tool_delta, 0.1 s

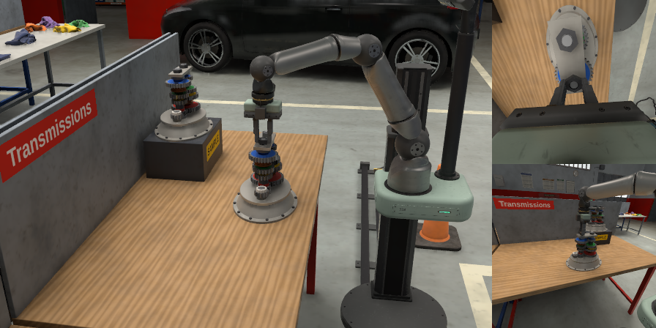R 44 616 1652, 0 100 0, 97 0 -24, 29. Camera 863, -1 39 92, 100 2 0

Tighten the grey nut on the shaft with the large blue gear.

R500500501500500555472
